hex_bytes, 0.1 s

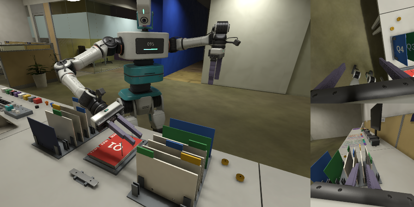R -68 339 499, 79 39 -47, -58 23 -78, 27. L 326 211 878, 0 100 0, -53 0 -85, 128. Base. Camera 512, 0 38 93, 100 -1 0

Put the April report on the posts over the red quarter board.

7C280F843800790744CA4800800800800800800000800800800
